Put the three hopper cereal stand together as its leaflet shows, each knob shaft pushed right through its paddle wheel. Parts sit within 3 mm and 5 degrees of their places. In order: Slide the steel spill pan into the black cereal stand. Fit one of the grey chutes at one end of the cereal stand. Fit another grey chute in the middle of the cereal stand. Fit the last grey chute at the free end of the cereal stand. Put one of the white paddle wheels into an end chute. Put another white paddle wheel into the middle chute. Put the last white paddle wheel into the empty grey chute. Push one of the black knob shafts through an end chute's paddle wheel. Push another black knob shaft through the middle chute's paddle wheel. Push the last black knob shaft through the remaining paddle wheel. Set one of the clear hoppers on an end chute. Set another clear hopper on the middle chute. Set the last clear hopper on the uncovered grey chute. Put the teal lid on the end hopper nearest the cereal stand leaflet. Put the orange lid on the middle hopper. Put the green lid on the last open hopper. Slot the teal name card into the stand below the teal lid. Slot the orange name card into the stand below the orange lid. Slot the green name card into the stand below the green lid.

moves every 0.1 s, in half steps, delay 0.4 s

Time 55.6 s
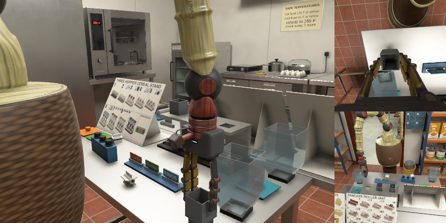C513 R518589394499600500434499575055e492418391

R497424503500498500500
R501404504500496500500
R500394506499496502500
R501390509499494502500
R501390509499494502500
R504392512500492500500
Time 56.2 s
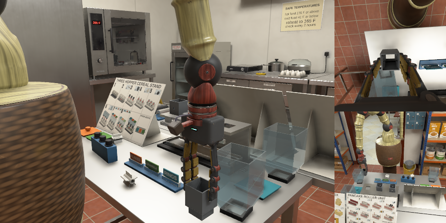C513 R518579395499600500434499575055e487410391

R506400519499488502500
R514428541499476502500
R521456562499464502500
R530480580502454501500
R537492591502448501500
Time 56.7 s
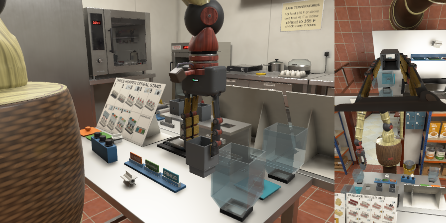C513 R519552397500600500430500571055e470390390

R535498594502446501500
R535496596503446499500
R535496596503446499500
R534500598503444499500
R538504600503446499500
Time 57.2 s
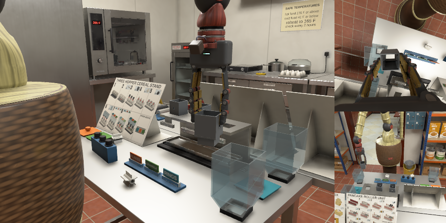C513 R526542413498600499410499544055e468387398

R540506600503448499500
R538506600503448499500
R537506601503448499500
R537506601503450499500
R536506599503450499500
